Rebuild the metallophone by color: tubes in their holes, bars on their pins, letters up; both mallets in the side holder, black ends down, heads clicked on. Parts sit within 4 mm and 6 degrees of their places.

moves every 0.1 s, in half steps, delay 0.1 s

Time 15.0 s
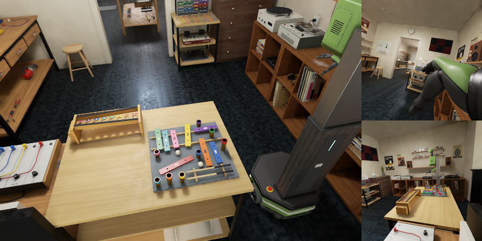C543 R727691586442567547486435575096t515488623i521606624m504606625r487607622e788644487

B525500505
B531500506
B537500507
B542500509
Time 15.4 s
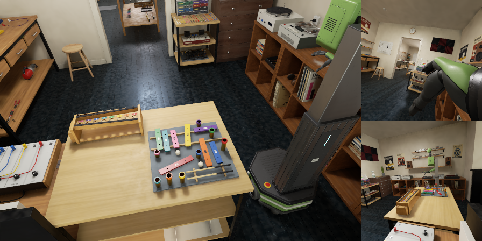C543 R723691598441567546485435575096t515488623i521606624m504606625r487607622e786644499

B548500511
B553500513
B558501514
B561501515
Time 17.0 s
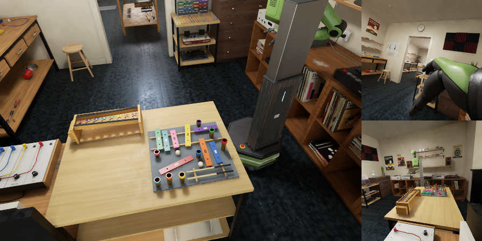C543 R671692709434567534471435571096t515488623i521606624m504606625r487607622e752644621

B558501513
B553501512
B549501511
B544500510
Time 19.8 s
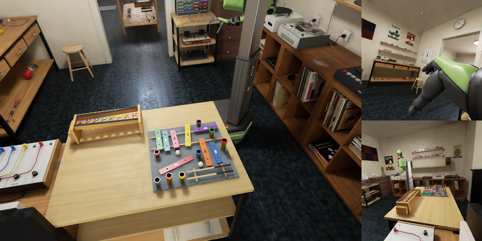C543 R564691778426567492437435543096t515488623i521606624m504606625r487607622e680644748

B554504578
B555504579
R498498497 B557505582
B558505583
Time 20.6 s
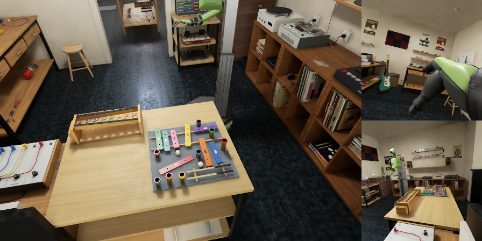C543 R480691764439567457424435507096t515488623i521606624m504606625r487607622e598644793

B559505583
B559505583
B558506584
B557505582
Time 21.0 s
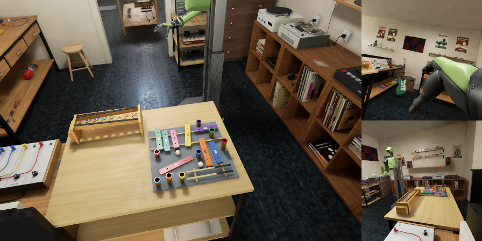C543 R442691740452567443425435487096t515488623i521606624m504606625r487607622e548644799

B557505578
B555505576
B553505575
B551504570
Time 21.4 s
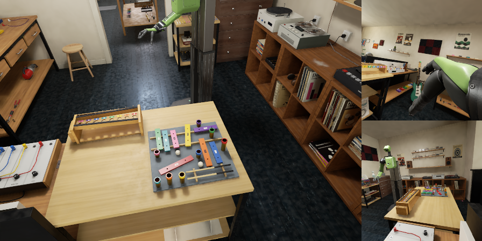C543 R413691709468567433430435469096t515488623i521606624m504606625r487607622e500644792

B549504567
B547504564
B545503560
B542503555
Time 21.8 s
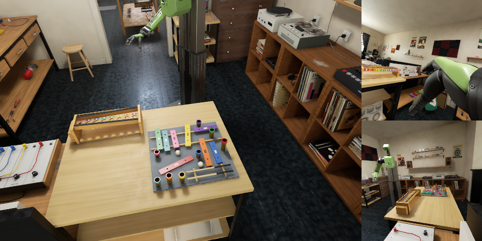C543 R395691677483567427439435454096t515488623i521606624m504606625r487607622e461644777

B539503552
B537502548
B534502542
B531502539
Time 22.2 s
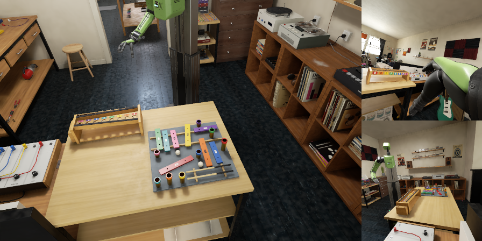C543 R386691649496567426447435445096t515488623i521606624m504606625r487607622e433644758

R502500501 B527501534
B524501528
B521501524
B518501521
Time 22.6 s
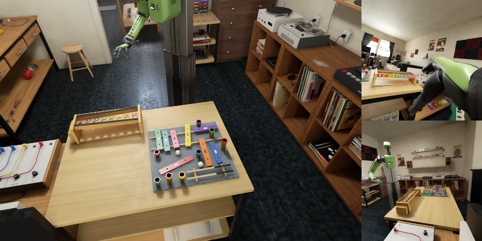C543 R382691629505567426454435439096t515488623i521606624m504606625r487607622e415644742

B514500515
B510500512
R501500501 B506500508
B502500505
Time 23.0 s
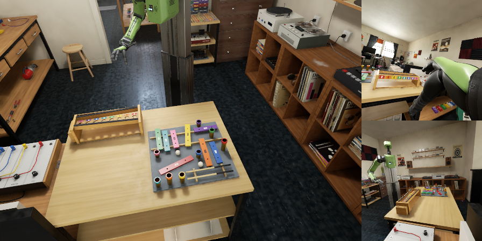C543 R381691620508567426457435437096t515488623i521606624m504606625r487607622e407644733

hold
hold
hold
hold
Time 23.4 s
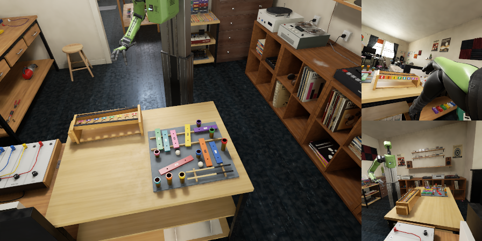C543 R381691620508567426457435437096t515488623i521606624m504606625r487607622e407644733

hold
hold
hold
hold
Ri499500500m500496500
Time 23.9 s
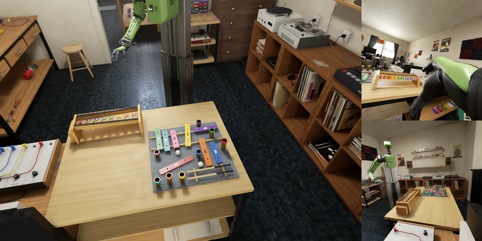C543 R381691620509567426458435437096t515488623i521606624m504606625r487607622e407644732

Ri497500500m500476497r500484501
Ri496500500m501449480r500456492
Ri495500500m502444456r502437465
Rm502464456r503451448
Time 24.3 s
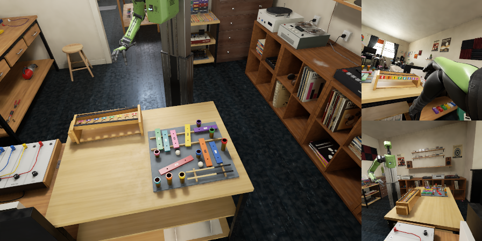C543 R381691620509567426458435437084t515488623i518605624m505568615r487576619e407644732

Rm501487472r503477456
Rm501497491r501496478
Rm500499495r500499493
Rr500501496
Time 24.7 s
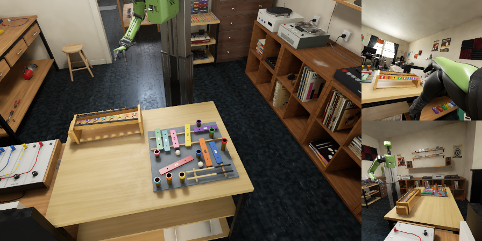C543 R381691620509567426458435437072t515488623i515605624m506544578r490540570e407644732

Rr500501497
hold
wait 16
R484504482504508502500t500505502i500489502
R465508461507516505500t500512502i500483502
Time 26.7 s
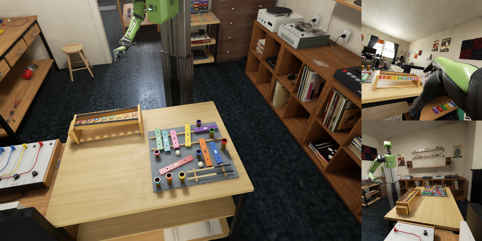C543 R381691620509567426458435437072t515488623i515605624m506544575r490540566e407644732

R451508445511522506500t500511501i500484501
R444510435514524506500t500512500i500489500
R439510429514526506500t500509500i500489500
R440512425514526506500t500511500i500488500
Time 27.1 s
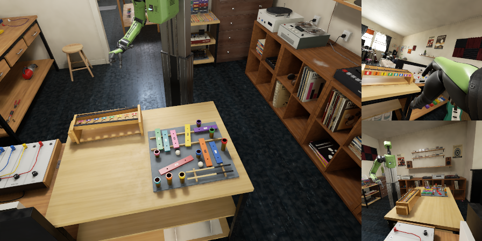C543 R371693609495572431451438439050t515500625i515587625m506544575r490540566e409654723

R443510422517524504500t500512500i500490500
R446510419518520502500t500510500
R451510415520516501500t500509500
R454508413521512500500t500507499i501489498m500500499r500500499
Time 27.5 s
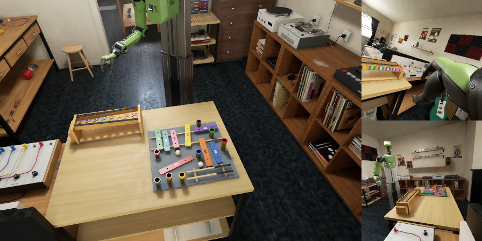C543 R358696593482579442442443441031t515513625i515576626m506544575r490540566e411667702

R455506411520508498500t500500499i500499500r500499500
R457504410521504497500t500504499i500496499r500499500
R458502411523502496500t500500501i499505501r500500501
R461498411523500493500m500500501
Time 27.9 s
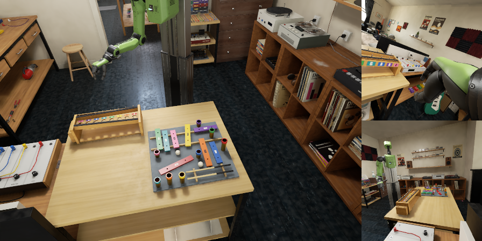C543 R348698575480587456438454437024t515518624i516571625m506544574r490540566e408673676

R466498420520498493500
R472496433516498494500
R485498462510498496500r500500499
hold
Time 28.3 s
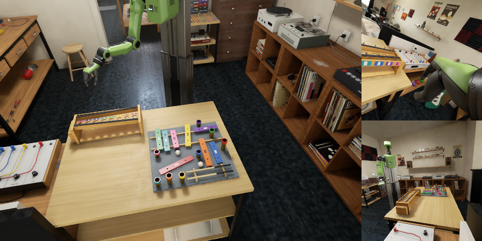C543 R341698558485594470436467430025t515519625i515574626m506544575r490540567e401670653

R500498503
hold
hold
hold
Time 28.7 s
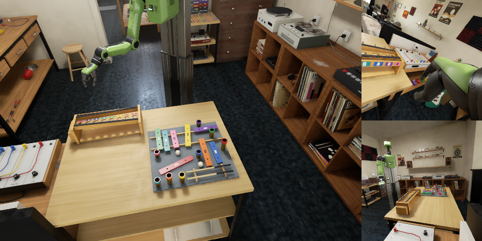C543 R341698557485595471437469429025t515519625i515574626m506544575r490540566e400669651

R499502499
hold
R500500500
hold
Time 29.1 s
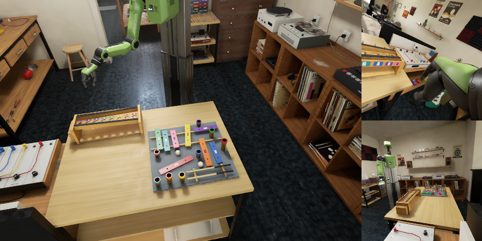C543 R340698556485595471437469429025t515519625i515574626m506544575r490540566e400669651

hold
B504500500
B515500500
B531500499
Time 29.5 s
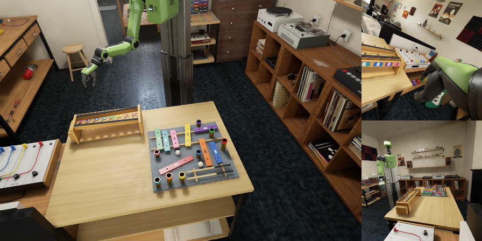C543 R340698556485594471437468429025t515519625i515574626m506544575r490540566e400669650

B545500498
B553500498
B555500498
B551500498
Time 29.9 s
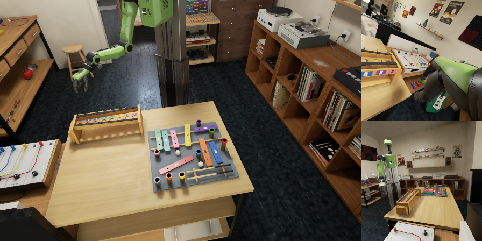C543 R329699538485595471437468429025t515519625i515574626m506544575r490540566e391669635

B543500499
B529500499
B513500500
B502500504
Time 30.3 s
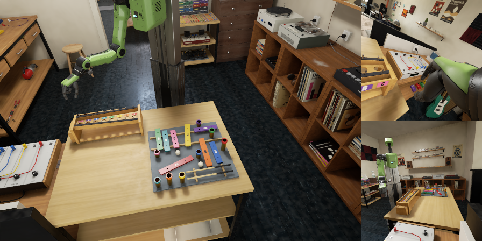C543 R320699525485595472436469429025t515519625i515574626m506544575r490540566e381669620

B500500511
B501500520
B503500528
R498504491 B505500535
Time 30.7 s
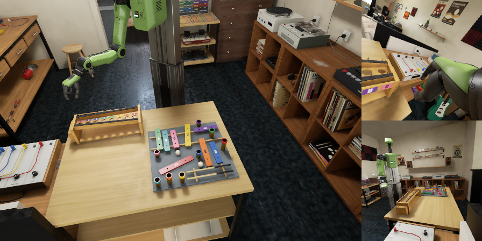C543 R325698521486594470439468427025t515519625i515574626m506544575r490540566e381669618

B506500541
B506500546
B506500552
R503500501 B507500559
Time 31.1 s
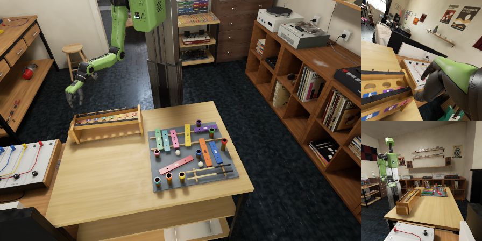C543 R338698503490595469449468420025t515519625i515574626m506544575r490540566e382669607

B508500564
B509500569
R501500497 B510500573
B510500577
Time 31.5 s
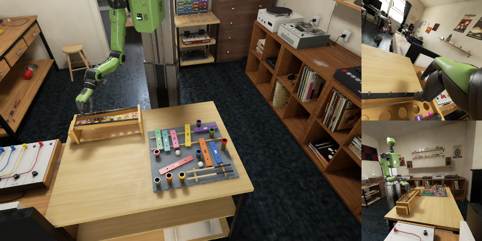C543 R364699481496595468465469412025t515519625i515574626m506544575r490540566e386669592

B510500580
B510501583
B511501584
R502500500 B511501584
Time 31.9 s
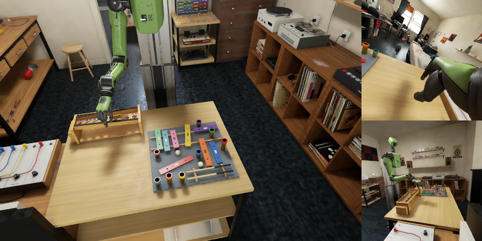C543 R400698461504595468488468406025t515519625i515574626m506544575r490540566e394669575

B511501584
B511501584
B511501582
B510501580
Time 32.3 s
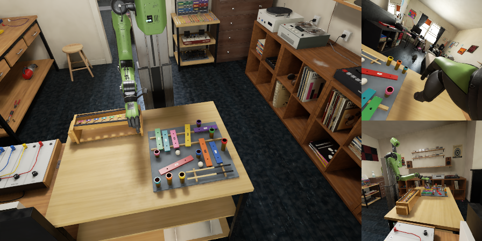C543 R442698450512595470512469406025t515519625i515574626m506544575r490540566e408669559

R502500502500500500500 B510501578
B509501574
B509501569
R500498500 B508501565
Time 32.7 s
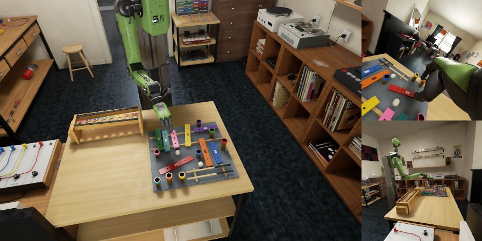C543 R482699450519595474533469411025t515519625i515574626m506544575r490540566e424669548

B508500560
B507500553
R499500502 B506500548
R497500501 B505500541
